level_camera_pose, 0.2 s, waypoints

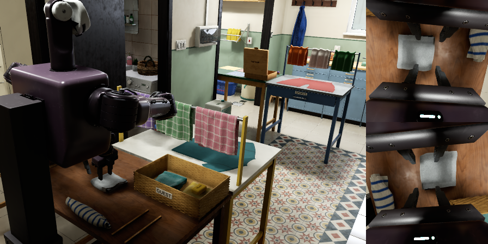R -331 742 1311, -9 98 20, 61 -10 79, 44. L -396 743 1362, 22 98 -4, -61 11 -79, 44. Base. Camera 839, 1 34 94, 100 -3 0
R417686578491598520561490579044 L401686591522598496439511421044 B500500500

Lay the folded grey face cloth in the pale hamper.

R417690578491597521561489579044 L401690591521598497439511422044
